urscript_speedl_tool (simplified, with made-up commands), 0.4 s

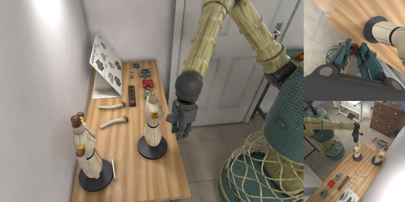R 112 610 495, -2 100 1, -43 -2 90, 26. Base. Camera 1614, 0 67 74, 100 0 0

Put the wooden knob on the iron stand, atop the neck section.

speedl(in_tool([-0.001, 0.077, -0.221, 0.02, -0.01, 0.15]), a=5)
rq_move(221)
set_base([0.000, 0.000, 0.000])
